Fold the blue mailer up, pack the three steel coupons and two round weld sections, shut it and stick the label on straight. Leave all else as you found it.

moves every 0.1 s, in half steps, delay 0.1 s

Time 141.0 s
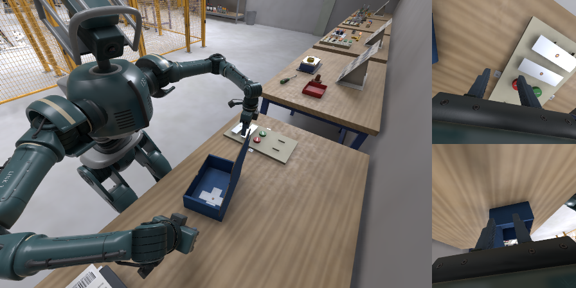C541 R484640319523583551408501539034e396592285 L546645445500600499538501592052e504589507

L587508562
L587510562
L589510561
L583508555
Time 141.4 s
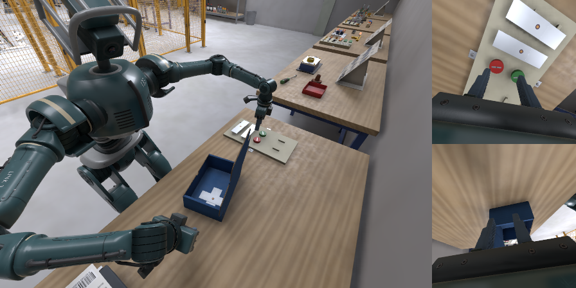C541 R484640319523583551408501539034e396592285 L565647459500600499538501592052e506590505

L552504535
hold
hold
hold
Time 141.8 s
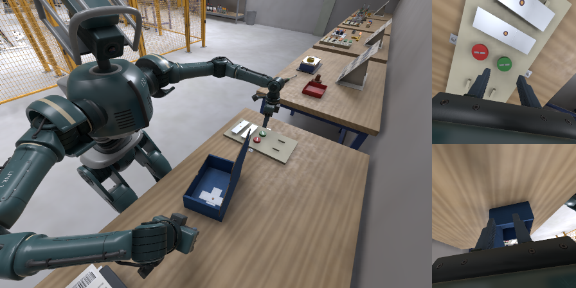C541 R484640319523583551408501539034e396592285 L572647463500600499538501592052e507590502

hold
L500500500
L500514500
L501540502
L501560502
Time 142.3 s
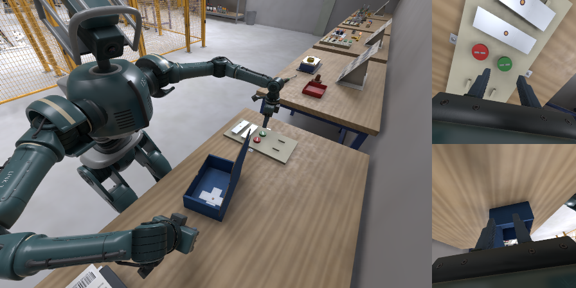C541 R484640319523583551408501539034e396592285 L572649463500600499538501592052e507592502

L501564502500502500500e503516493
L501558502
L500546500
L500532500
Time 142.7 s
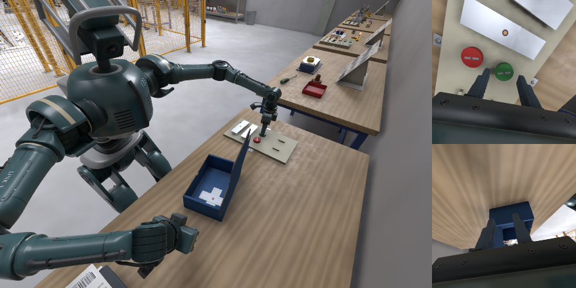C541 R484640319523583551408501539034e396592285 L572661464500600499539501592052e508595500

L500514500
hold
hold
hold
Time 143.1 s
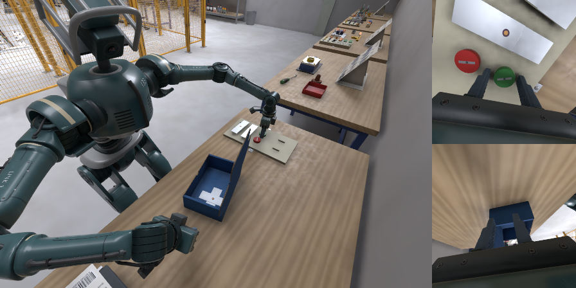C541 R484640319523583551408501539034e396592285 L572665464500600499539501592052e508596500

L500500500500500500460
L500500500500500500460
L500500500500500500460
L500500500500500500460
L500500500500500500490
